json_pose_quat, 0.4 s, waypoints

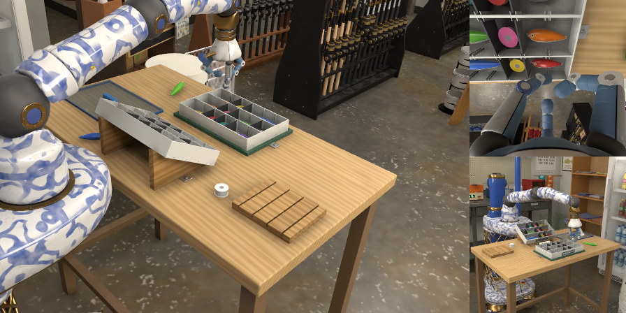R 724 131 83, 10 3 -99, 50 86 8, 9, tips 0 0 146, 16 10 108, -16 9 109. Base. Camera -218 -768 647, 63 56 -53, 69 -72 6
{"arm": {"position": [0.724, 0.131, 0.083], "rotation": [0.046, 0.262, 0.963, 0.029], "gripper": 0.009, "thumb": [0.000, 0.000, 0.146], "index": [0.016, 0.010, 0.108], "middle": [-0.016, 0.009, 0.109]}, "base": [0.000, 0.000, 0.000]}

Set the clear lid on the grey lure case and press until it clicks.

{"arm": {"rotation": [0.045, 0.262, 0.963, 0.029], "gripper": 0.029, "thumb": [0.000, -0.025, 0.153], "index": [0.026, 0.016, 0.129], "middle": [-0.026, 0.015, 0.130]}}
